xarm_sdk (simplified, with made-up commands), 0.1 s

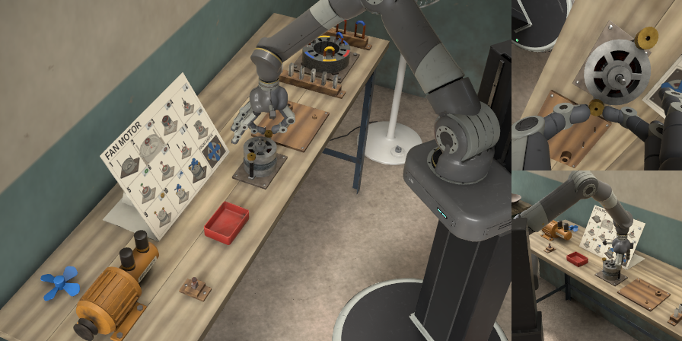R 312 -539 102, 0 0 -100, 93 -37 0, 17, tips 0 -22 158, 30 104 172, 0 19 161, -30 104 172. Base. Camera 1038 910 1442, -31 -66 -68, -90 43 -1
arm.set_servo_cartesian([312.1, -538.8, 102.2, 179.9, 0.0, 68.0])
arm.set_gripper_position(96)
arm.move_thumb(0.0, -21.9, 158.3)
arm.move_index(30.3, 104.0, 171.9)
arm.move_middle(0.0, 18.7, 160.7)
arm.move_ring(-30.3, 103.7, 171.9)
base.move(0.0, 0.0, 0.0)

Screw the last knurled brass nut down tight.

arm.set_servo_cartesian([311.3, -538.5, 101.0, 179.9, 0.0, 50.0])
arm.set_gripper_position(15)
arm.move_thumb(0.0, -4.1, 147.1)
arm.move_index(30.3, 97.0, 174.9)
arm.move_middle(0.0, -11.2, 141.3)
arm.move_ring(-30.3, 95.7, 175.9)
base.move(-0.1, 0.0, 0.0)
